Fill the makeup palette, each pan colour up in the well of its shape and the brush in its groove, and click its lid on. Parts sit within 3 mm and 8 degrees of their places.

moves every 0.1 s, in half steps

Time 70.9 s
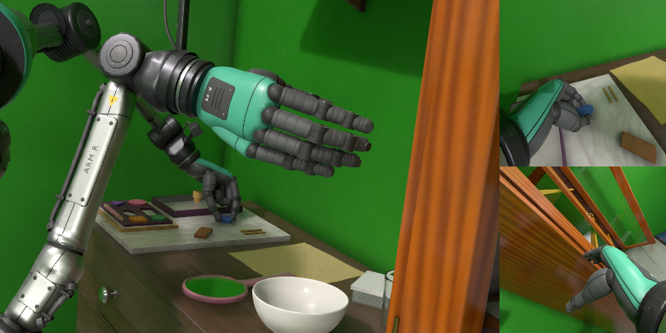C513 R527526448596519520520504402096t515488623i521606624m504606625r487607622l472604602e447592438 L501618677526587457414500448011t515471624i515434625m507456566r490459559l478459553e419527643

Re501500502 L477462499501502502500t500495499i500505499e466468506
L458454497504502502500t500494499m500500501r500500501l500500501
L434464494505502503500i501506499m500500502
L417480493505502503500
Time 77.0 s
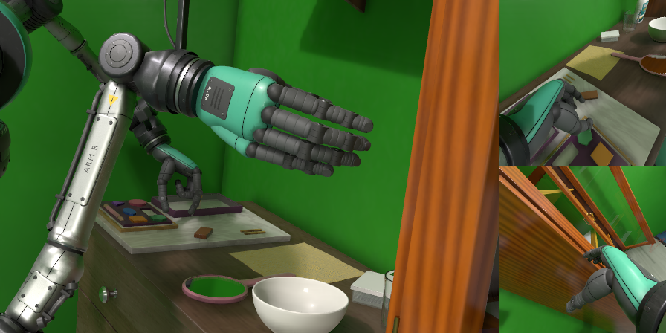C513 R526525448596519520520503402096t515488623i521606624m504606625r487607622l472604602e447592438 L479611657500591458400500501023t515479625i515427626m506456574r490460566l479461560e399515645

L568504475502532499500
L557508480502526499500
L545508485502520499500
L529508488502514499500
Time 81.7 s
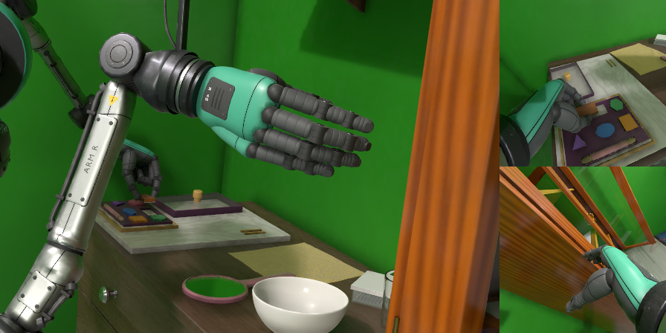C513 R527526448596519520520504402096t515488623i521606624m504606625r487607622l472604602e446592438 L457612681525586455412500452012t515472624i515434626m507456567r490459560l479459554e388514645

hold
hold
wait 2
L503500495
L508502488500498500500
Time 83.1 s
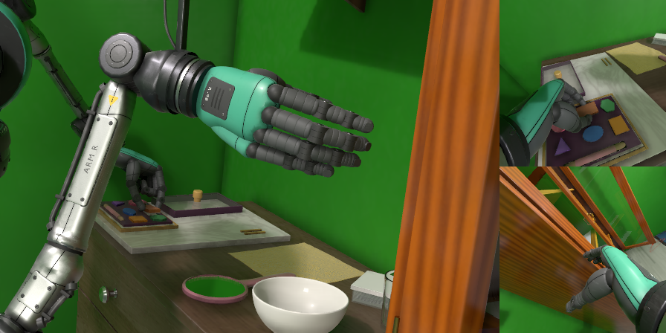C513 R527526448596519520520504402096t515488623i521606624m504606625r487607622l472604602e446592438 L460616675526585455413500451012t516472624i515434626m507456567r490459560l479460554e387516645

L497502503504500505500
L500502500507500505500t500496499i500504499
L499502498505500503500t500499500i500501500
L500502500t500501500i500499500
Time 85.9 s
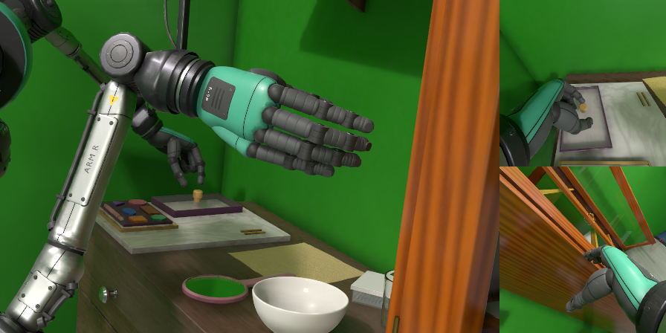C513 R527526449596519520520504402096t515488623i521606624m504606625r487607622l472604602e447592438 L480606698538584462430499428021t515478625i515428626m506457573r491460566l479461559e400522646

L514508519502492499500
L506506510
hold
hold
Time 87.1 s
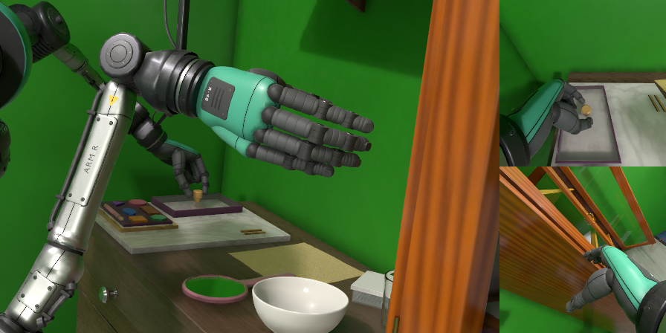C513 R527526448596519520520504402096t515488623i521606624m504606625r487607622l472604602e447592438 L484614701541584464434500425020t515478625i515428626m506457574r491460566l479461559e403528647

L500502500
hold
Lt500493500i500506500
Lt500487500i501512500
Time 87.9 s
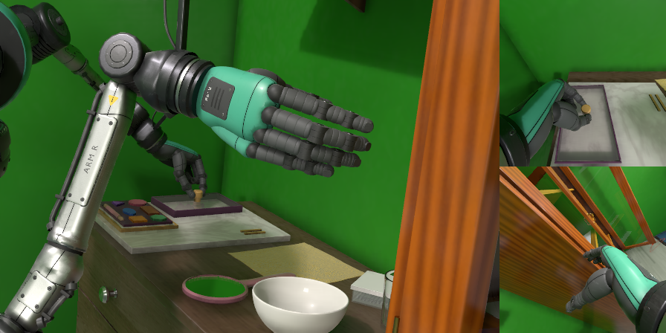C513 R527526448596519520520504402096t515488623i521606624m504606625r487607622l472604602e446592438 L484614701541584464434500425008t515469625i515437625m506456574r491459565l479461559e404529647

Li502511496m500500497r499500497l501499497
Lt501487496i502512496m500500497r499500497l501499498
Lm500500497r500500497l500500498
Lm500500497r500500497l500500498
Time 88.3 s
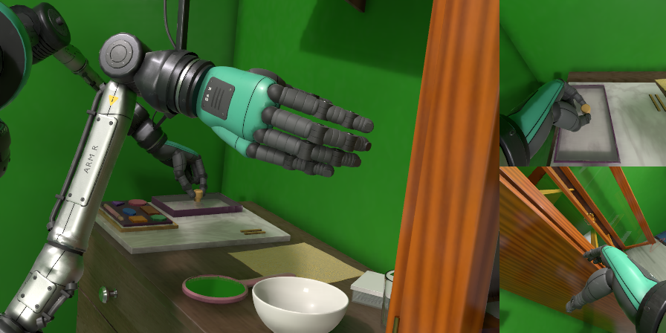C513 R527526448596519520520504402096t515488623i521606624m504606625r487607622l472604602e447592438 L484614701541584464434500425007t515468624i516437625m506456569r490460561l479460555e404529647

hold
Lm500500497r500499497l500499498
hold
L502496499m500500497r500499498l500499498
hold
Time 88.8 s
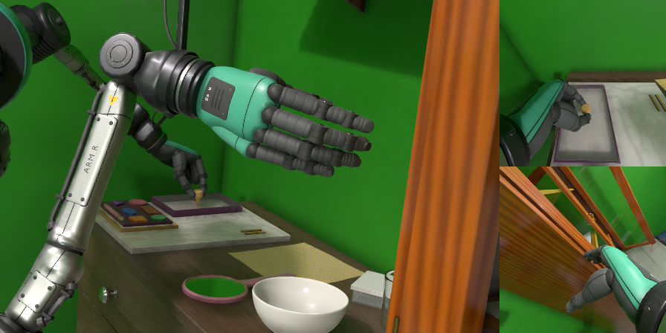C513 R527526448596519520520504402096t515488623i521606624m504606625r487607622l472604602e446592438 L484614701541584464434500425007t515468624i516437625m506456565r490459558l478459552e403529647

Lm500499498r500499498
hold
hold
L499488498500498500500
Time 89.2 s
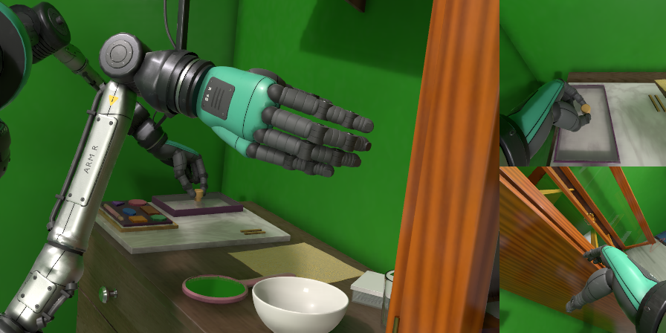C513 R527526448596519520520504402096t515488623i521606624m504606625r487607622l472604602e446592438 L484614701541584464434500425007t515468624i516437625m506455563r490458556l478459551e404528647

L499478498500494500500
L496472493500486500500e483464496
L491472489500476500500
L483476483500468500500
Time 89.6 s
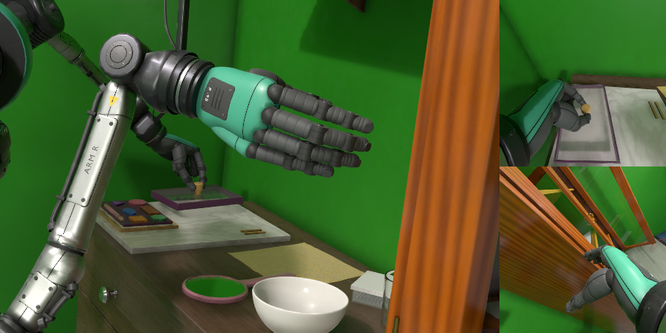C513 R527526448596519520520504402096t515488623i521606624m504606625r487607622l472604602e447592438 L483609700545584469443500418007t515468624i516437625m506455563r490458556l478459551e399521646

L476480476500466500500
L471488473500464500500
L469492471498462501500
L469496468498462501500
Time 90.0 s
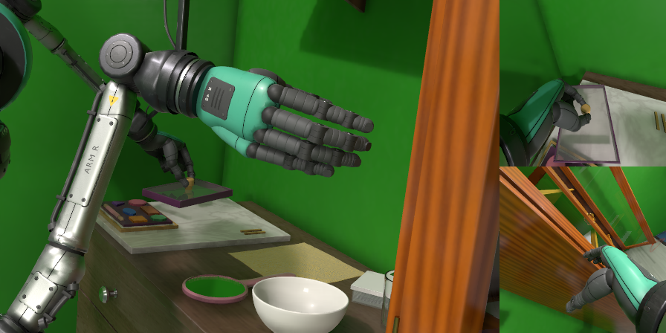C513 R527525448596519520520503402096t515488623i521606624m504606625r487607622l472604602e447592438 L477606695552584482467500405007t515468624i516437625m506455563r490458556l478459551e388515645

L472496468500462500500
L474498467500462500500
L474498470500462500500
L472498471500462500500
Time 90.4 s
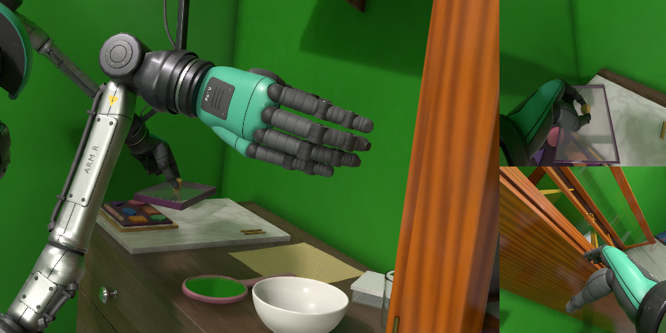C513 R527526448596519520520504402096t515488623i521606624m504606625r487607622l472604602e447592438 L471606689555584497496500400007t515468624i516437625m506455563r490458556l478459551e380515644

L472498471500462500500t502487497m500500499r499499500l500499499
L474498470501462502500
L475498471501462502500
L475500471500462500500
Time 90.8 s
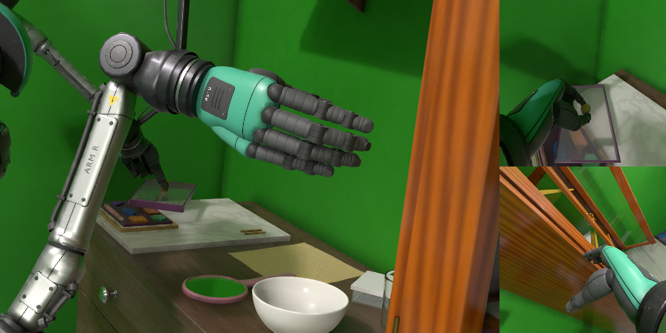C513 R527526448596519520520504402096t515488623i521606624m504606625r487607622l472604602e447592438 L465606684553584513524500403007t515468625i516437625m506455563r490457556l478458551e379515643

L475500471500462500500
L476500470500462500500
L476500470500462500500
L476502473500462500500
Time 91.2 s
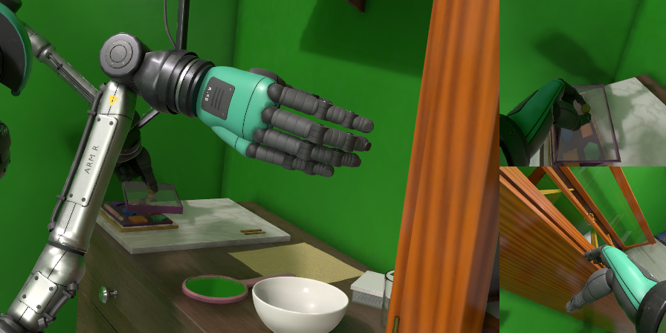C513 R527525448596519520520504402096t515488623i521606624m504606625r487607622l472604602e447592438 L459606678548584526548500412007t515468625i516437625m506455563r489457556l478458551e380518645

L476502476500464500500e504538507
L483502480500472500500e492544507
L490502485500482500500e493544504
L491502489500486500500e489542502
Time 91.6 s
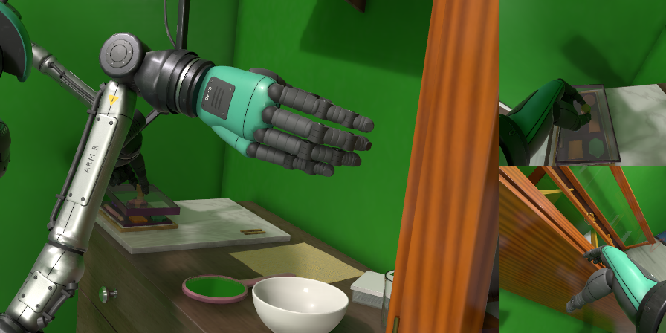C513 R527525448596519520520504402096t515488623i521606624m504606625r487607622l472604602e447592438 L454606674540584536567500425007t515468625i516437625m506455563r489457556l478458551e380526646

L491502489500488500500e490536501
L492504488e489528499
L492506491e492518499
L496502495e496508498
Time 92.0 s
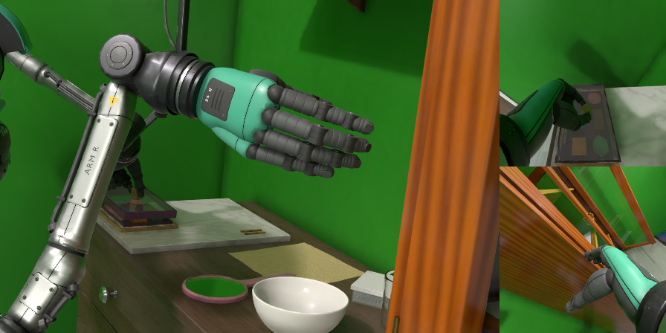C513 R527526448596519520520504402096t515488623i521606624m504606625r487607622l472604602e447592438 L452608671538584538571500430007t515468625i516437625m506455563r489457556l478458551e377532645

hold
hold
hold
hold
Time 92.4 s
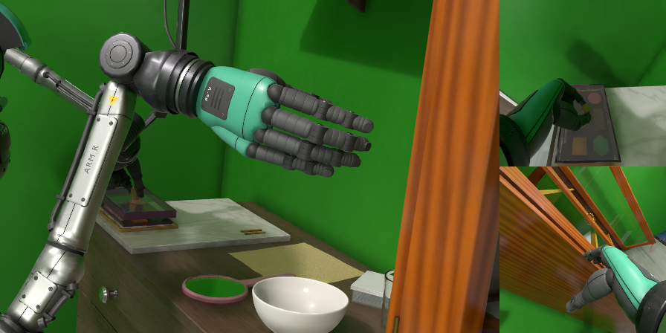C513 R527526448596519520520504402096t515488623i521606624m504606625r487607622l472604602e447592438 L452608671538584538571500430007t515468625i516437625m506455563r489457556l478458551e377532645

hold
hold
L499502498497500497500
L499508498
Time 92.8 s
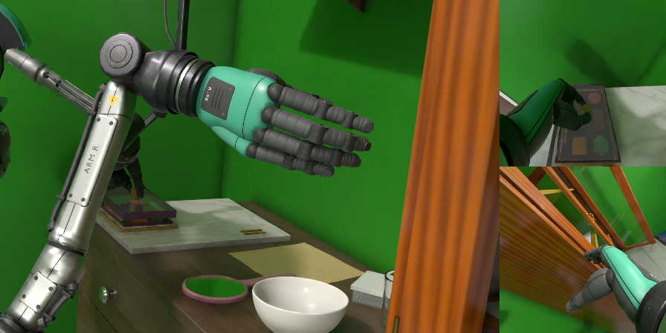C513 R527526448596519520520504402096t515488623i521606624m504606625r487607622l472604602e447592438 L452608671538584538571499430007t515468625i516437625m506455563r489457556l478458551e377532645

L499510498
L500510500499500498500e496510501
L500510500e494514500
Re496498498 L500510500e497512500
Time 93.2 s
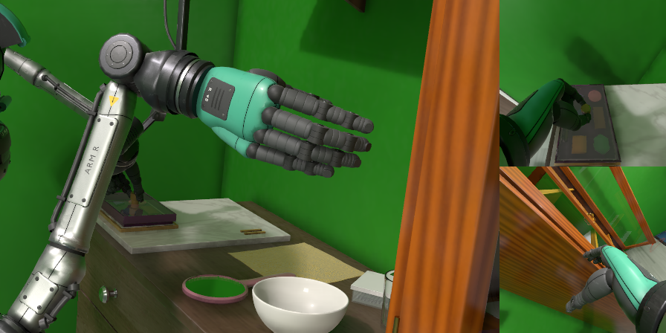C513 R527526448596519520520504402096t515488623i521606624m504606625r487607622l472604602e447592438 L452611671539584537571497430007t515468625i516437625m506455563r489457556l478458551e377534645

L500510500e501508502
L500508500e500508500
Re497500500 L499512498t503487496i501512497e499512498
L500514500e499512498
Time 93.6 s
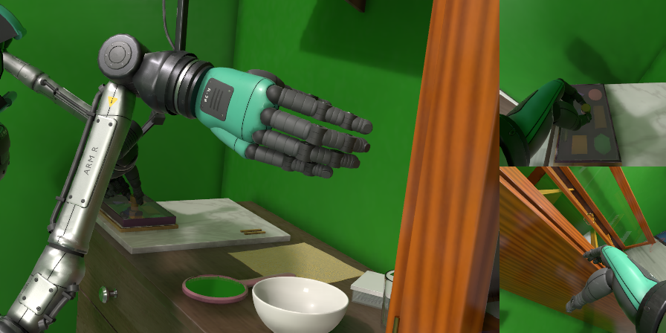C513 R526526448596519520520504402096t515488623i521606624m504606625r487607622l472604602e447592438 L452612671540584537571498430007t516468624i516437625m506455563r489457556l478458551e376536645

L500516500e504508499
L498520501e504512499
L501500502e501500502
Le498492501
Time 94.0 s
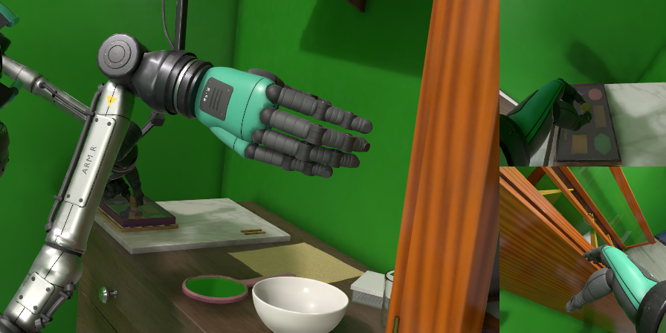C513 R526526448596519520520504402096t515488623i521606624m504606625r487607622l472604602e447592438 L452612671540584537571497430007t516467624i515436625m506455562r489457556l478458551e376537645

hold
hold
L501502502500500500500
Lt501488496i502513496
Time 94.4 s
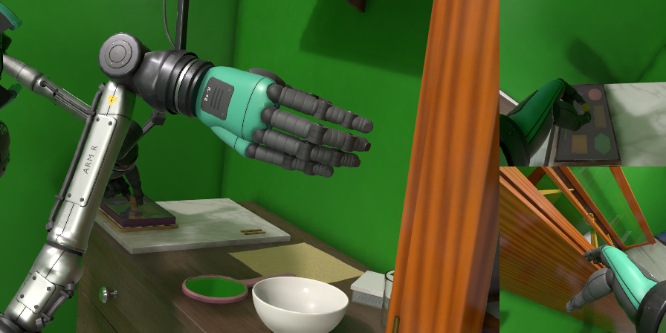C513 R526526448596519520520504402096t515488623i521606624m504606625r487607622l472604602e447592438 L452612671539584537571498430007t516467624i515436625m506455562r489457556l478458551e376537645

L500502500
L500496500
L500492500
hold
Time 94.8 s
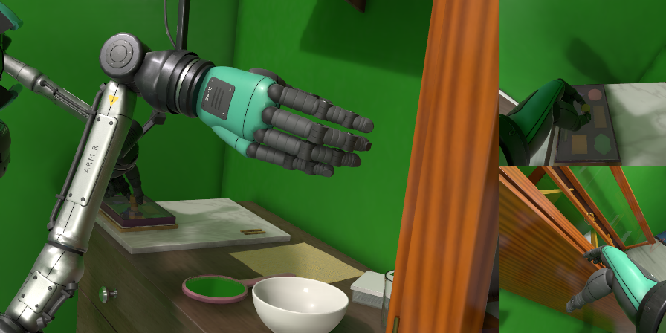C513 R527526449596519520520503402096t515488623i521606624m504606625r487607622l472604602e447592438 L452612671539584537571497430007t515468624i515437625m506455562r489457556l478458551e376537645

hold
hold
hold
hold
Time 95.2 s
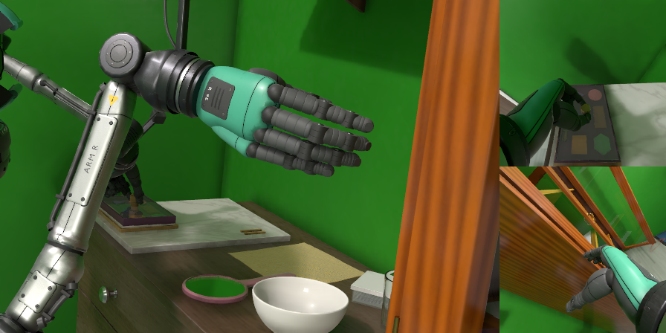C513 R527525448596519520520503402096t515488623i521606624m504606625r487607622l472604602e447592438 L452612671539584537571497430007t515468624i515437625m506455562r489457556l478458551e376537645

L502502499
L500506500t501491497i501510497
L499506498t501497499i501503499
Lt500501500i500499500
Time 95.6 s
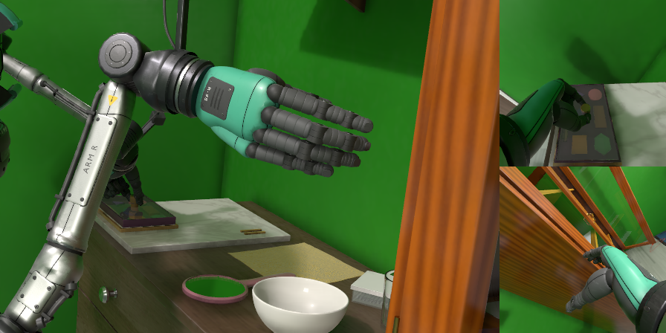C513 R526525448596519520520504402096t515488623i521606624m504606625r487607622l472604602e447592438 L452612671540584537571497430008t516469624i515436625m506455562r489457556l478458551e376537645

L500502500t500501500i500499500
Lt500502500i500498500
Lt500503500i500498500
Lt500506500i500495500m500500502r500501501l500501501
Lt500506500m500501506r500500503l501503503
